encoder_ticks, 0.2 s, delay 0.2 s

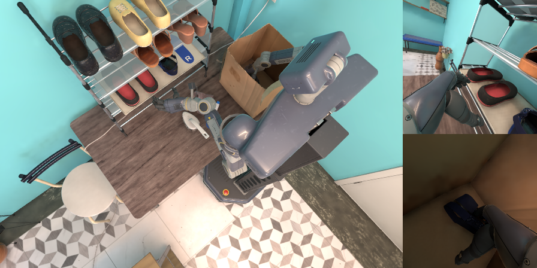R joints 74 59 -132 80 51 -34 18, 357 -308 65, -35 -11 -93, 88 29 -37, 96, tips 15 -13 123, 21 107 124, 4 106 126, -13 107 122, -27 103 103. L joints 11 -9 -25 118 -53 -62 118, 486 237 365, 84 -10 -53, -15 -99 -5, 90, tips 15 6 124, 21 -99 126, 4 -99 125, -12 -99 122, -27 -97 106. Torso joints 761. Base. Camera -4 494 1467, 20 -23 -95, -65 -76 5
2885,2719,544,2961,2624,1661,2255,96,15,-13,123,21,107,124,4,106,126,-13,107,122,-27,103,103,2171,1946,1768,3386,1449,1345,3386,90,15,6,124,21,-99,126,4,-99,125,-12,-99,122,-27,-97,106,761,0,0,2048

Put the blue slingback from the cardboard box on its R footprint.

2876,2721,550,2950,2641,1660,2249,96,15,-13,123,21,108,124,4,106,126,-13,107,122,-29,105,103,2171,1947,1768,3386,1450,1345,3386,90,15,6,124,21,-99,126,4,-99,125,-12,-99,122,-28,-100,105,761,0,0,2048
